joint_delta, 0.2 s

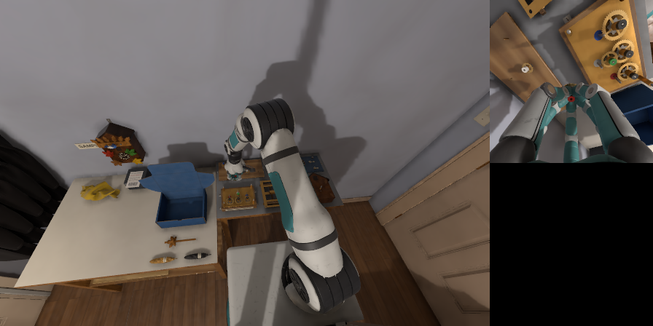R joints -17 50 97 0 31 -78, 597 165 983, 3 1 -100, -10 100 0, 6, tips 0 -11 146, 11 -3 146, 6 9 145, -7 9 146, -11 -3 145. Torso joints 889. Base. Camera 18 180 1829, 62 -7 -78, -11 -99 0

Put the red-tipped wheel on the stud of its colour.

R465461576514466465494t500513492i481507488m490487490r512484488l518504488 B500500500
